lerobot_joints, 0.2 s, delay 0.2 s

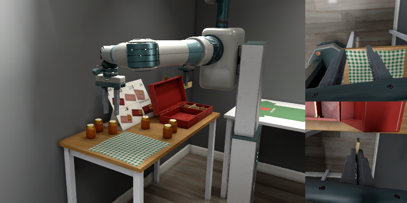R joints 68 77 -83 59 -87 75 -95, 493 -787 188, 0 0 -100, 97 -23 0, 4. L joints 109 82 -113 126 -91 85 -48, 427 449 300, 0 0 -100, 100 -4 0, 46. Torso joints 839. Base. Camera -277 1526 700, 41 -87 -26, -91 -42 1
{"right_j1.pos": 68.2, "right_j2.pos": 76.9, "right_j3.pos": -82.7, "right_j4.pos": 58.8, "right_j5.pos": -87.1, "right_j6.pos": 75.3, "right_j7.pos": -95.2, "right_grip.pos": 3, "left_j1.pos": 108.8, "left_j2.pos": 81.7, "left_j3.pos": -113.2, "left_j4.pos": 126.2, "left_j5.pos": -90.6, "left_j6.pos": 84.8, "left_j7.pos": -48.3, "left_grip.pos": 36, "t1.pos": 839.0, "forward.pos": 0.0, "left.pos": 0.0, "turn_left.pos": 0.0}

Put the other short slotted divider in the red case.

{"right_j1.pos": 60.2, "right_j2.pos": 90.4, "right_j3.pos": -85.4, "right_j4.pos": 87.1, "right_j5.pos": -87.9, "right_j6.pos": 64.6, "right_j7.pos": -82.3, "right_grip.pos": 0, "left_j1.pos": 108.7, "left_j2.pos": 81.6, "left_j3.pos": -113.3, "left_j4.pos": 126.0, "left_j5.pos": -90.6, "left_j6.pos": 84.7, "left_j7.pos": -48.3, "left_grip.pos": 36, "t1.pos": 839.1, "forward.pos": 0.1, "left.pos": 0.0, "turn_left.pos": 0.0}
